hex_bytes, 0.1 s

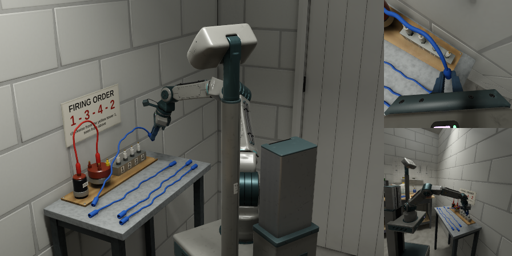R -191 714 1934, -41 90 17, -9 -22 97, 16. Base. Camera 850, -1 33 94, 100 2 0

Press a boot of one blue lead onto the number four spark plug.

84F80C7EA8108F890AFF7800800800
